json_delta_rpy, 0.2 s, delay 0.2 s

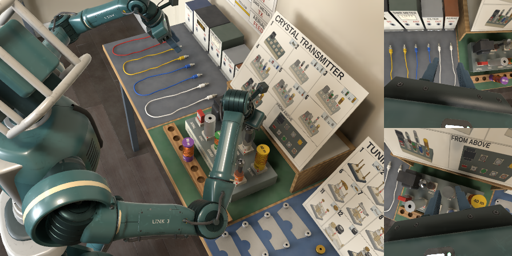R 601 -46 198, 45 25 -86, 50 -87 0, 35. L 521 326 260, 52 -14 -85, -27 -96 -1, 44. Base. Camera 118 -671 1080, 27 59 -76, 91 -42 0

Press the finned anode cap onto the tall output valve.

{"right": {"position": {"x": -19.1, "y": -0.1, "z": 25.4}}}
